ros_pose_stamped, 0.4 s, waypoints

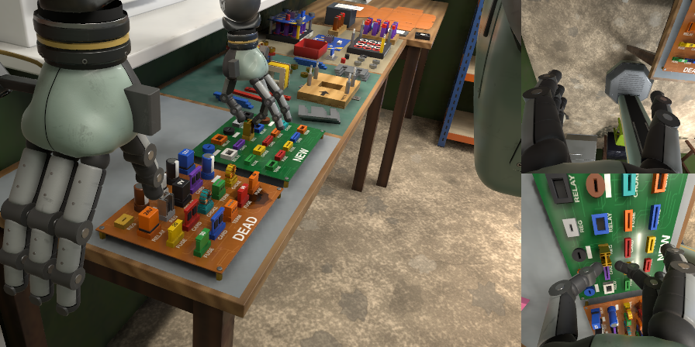R 509 -347 54, -14 0 -99, -99 4 14, 17, tips 0 -17 143, 23 81 144, 0 18 146, -23 81 143. L 399 269 216, 0 0 -100, 0 -100 0, 126, tips 0 76 145, 23 -74 147, 0 -74 147, -23 -74 147. Base. Camera 179 535 471, 27 -82 -51, -93 -36 8
right_pose: {position: {x: 0.5087, y: -0.3474, z: 0.0540}, orientation: {x: 0.690, y: -0.720, z: -0.048, w: 0.051}}
right_gripper: {position: 0.0167}
right_thumb: {thumb_x: 0.0000, thumb_y: -0.0169, thumb_z: 0.1432}
right_index: {index_x: 0.0230, index_y: 0.0808, index_z: 0.1435}
right_middle: {middle_x: 0.0000, middle_y: 0.0175, middle_z: 0.1460}
right_ring: {ring_x: -0.0230, ring_y: 0.0808, ring_z: 0.1435}
left_pose: {position: {x: 0.3991, y: 0.2688, z: 0.2160}, orientation: {x: -1.000, y: 0.000, z: 0.001, w: 0.000}}
left_gripper: {position: 0.1261}
left_thumb: {thumb_x: 0.0000, thumb_y: 0.0757, thumb_z: 0.1449}
left_index: {index_x: 0.0230, index_y: -0.0740, index_z: 0.1466}
left_middle: {middle_x: 0.0000, middle_y: -0.0740, middle_z: 0.1466}
left_ring: {ring_x: -0.0230, ring_y: -0.0740, ring_z: 0.1466}
base: {forward: 0.0000, left: 0.0000, turn_left: 0.000}

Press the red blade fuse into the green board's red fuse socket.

right_pose: {position: {x: 0.4813, y: -0.2719, z: 0.0645}, orientation: {x: 0.690, y: -0.720, z: -0.049, w: 0.051}}
right_gripper: {position: 0.0203}
right_thumb: {thumb_x: 0.0000, thumb_y: -0.0189, thumb_z: 0.1443}
right_index: {index_x: 0.0230, index_y: 0.0993, index_z: 0.1322}
right_middle: {middle_x: 0.0000, middle_y: 0.0176, middle_z: 0.1460}
right_ring: {ring_x: -0.0230, ring_y: 0.0993, ring_z: 0.1322}
left_pose: {position: {x: 0.3994, y: 0.2695, z: 0.2156}, orientation: {x: -1.000, y: 0.000, z: 0.001, w: 0.000}}
base: {forward: 0.0002, left: 0.0001, turn_left: 0.000}
